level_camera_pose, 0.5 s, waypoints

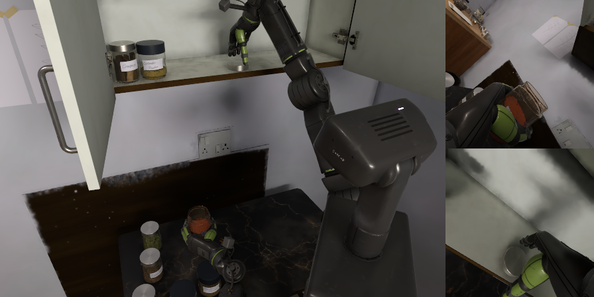R 50 252 1015, -2 100 1, -36 -2 93, 96, tips 15 -13 123, 20 104 125, 4 106 125, -13 107 122, -28 104 102. L -76 711 727, -3 -1 100, 100 -1 3, 51, tips 17 -13 123, 20 -80 124, 3 -77 125, -12 -80 122, -29 -96 106. Camera 1000, 0 51 86, 100 0 0
R513563504498600501464498593096t500500500i500500500m500500500r500500500l500500500 L481678432497499600600499503051t500500500i500500500m500500500r500500500l500500500

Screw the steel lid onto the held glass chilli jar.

R513563504498600502464498593096i500502500 L481678432497499600600499503037t502456487i500523496m501514496r500505499l501502501
